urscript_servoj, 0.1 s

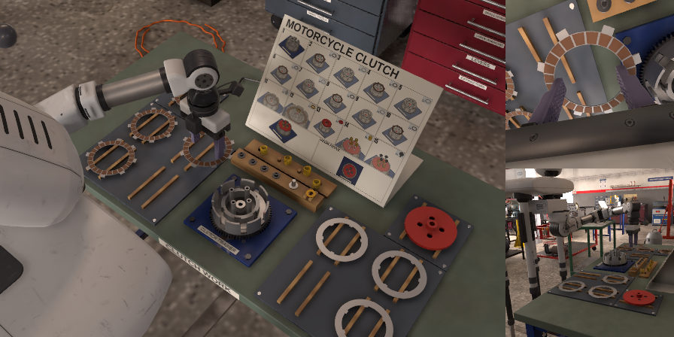R joints -76 97 77 113 79 99 146, 660 147 90, 0 1 -100, -7 -100 -1, 67. Torso joints 574. Base. Camera 34 -474 1026, 51 40 -76, 62 -79 0
servoj([-1.3281, 1.6916, 1.3451, 1.9659, 1.3785, 1.7304, 2.5477])
rq_move(100)
set_torso([0.574])
set_base([0.000, 0.000, 0.0000])

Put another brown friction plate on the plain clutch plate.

servoj([-1.2879, 1.7200, 1.2960, 2.0587, 1.3153, 1.7400, 2.4627])
rq_move(94)
